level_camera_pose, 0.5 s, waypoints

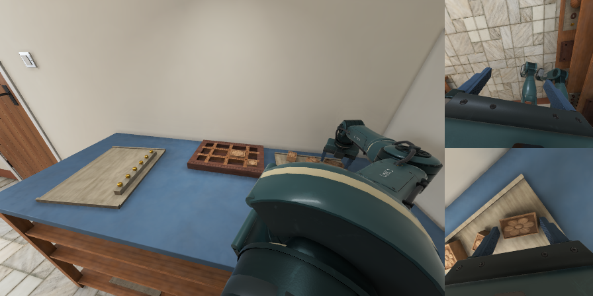R 527 421 599, 20 94 27, 80 0 -60, 85. L -379 320 -179, -1 100 0, 54 1 84, 110. Base. Head -57 30. Camera 468, 0 50 87, 100 0 0
R632605400520594527580500440085 L405580205499600500554501584110 B500500500 E500500

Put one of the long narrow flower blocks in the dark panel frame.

R632605400520594527580500440065 E501500
